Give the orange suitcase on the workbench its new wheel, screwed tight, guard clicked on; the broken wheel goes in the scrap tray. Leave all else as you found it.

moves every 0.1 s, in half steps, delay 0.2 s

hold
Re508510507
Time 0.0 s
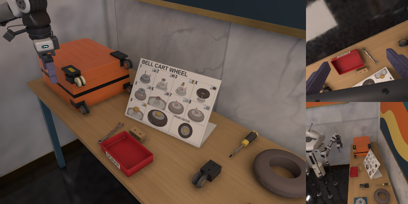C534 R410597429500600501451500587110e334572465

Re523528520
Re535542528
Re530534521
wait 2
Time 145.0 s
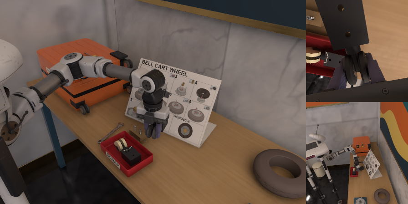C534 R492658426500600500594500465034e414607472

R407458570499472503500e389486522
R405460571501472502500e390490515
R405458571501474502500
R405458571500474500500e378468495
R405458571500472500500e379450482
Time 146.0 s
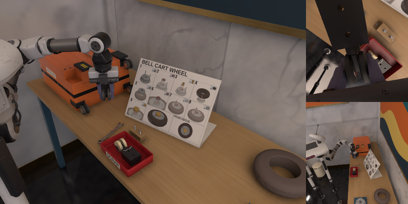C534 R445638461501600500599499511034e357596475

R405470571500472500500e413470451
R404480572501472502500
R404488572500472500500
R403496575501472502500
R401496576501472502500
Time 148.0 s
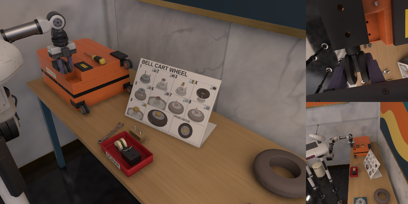C534 R398632505500600500575500566034e323590456

R513570509502502499500
R503550507504502500500
R499524503
hold
R498498501500500500500
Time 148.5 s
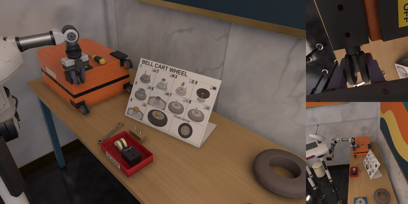C534 R408646505500600501576499565034e328595462

hold
hold
hold
R501500502
R500502504
R502504508
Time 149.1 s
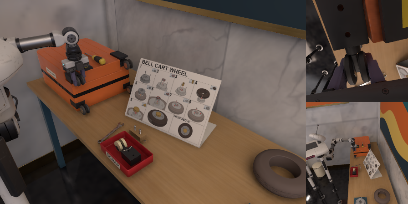C534 R407647505500600502576499565034e327595462

R501506506
R502508504
R503508501500500500500
R504506503499498498500
R503504501497498499500
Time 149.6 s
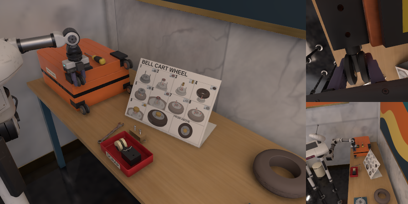C534 R407648507500600502575499566034e328596462

R500504500497502499500
R499504498
hold
R502502499
hold
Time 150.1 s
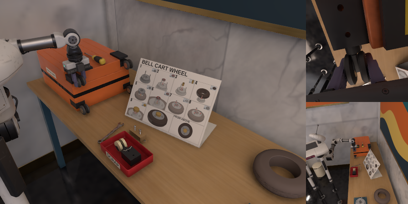C534 R408649507500600500575500566034e328596463

hold
R500500500500500500500
hold
hold
hold
R500500500500500500522
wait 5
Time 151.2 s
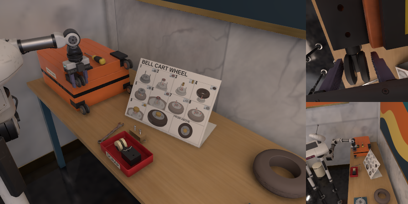C534 R408649507500600500575500567056e328596463

R500482500
R500440500
R510408493500502500468
R531412481
R554446465
R574490452
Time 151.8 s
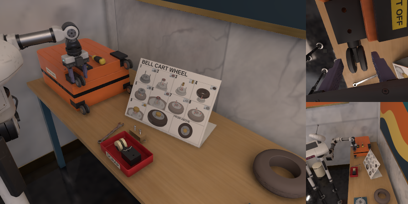C534 R408639506500600501575500566056e329591462

R588524443
R593546439
R592556441e556516533
R590560442
R590560442
